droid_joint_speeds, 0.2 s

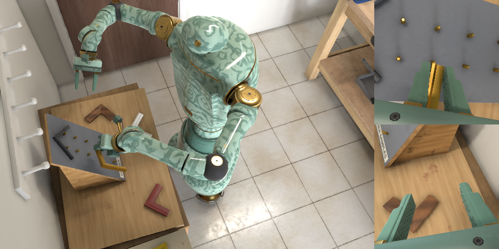R joints 49 72 -26 123 -117 76 -45, 496 -276 212, 55 46 -70, 81 -48 32, 60. L joints 105 32 -89 93 -108 58 -75, 602 21 237, 43 -57 -70, -65 34 -68, 18. Torso joints 305. Base. Camera 753 706 1502, -32 -39 -86, -79 62 2

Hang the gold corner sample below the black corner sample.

[0.00, 0.00, 0.00, 0.00, 0.00, 0.00, 0.00, 0.46, 0.13, -0.29, 0.01, -0.27, 0.36, 0.20, -0.94, 1.00, 0.000, 0.000, 0.000, 0.00]
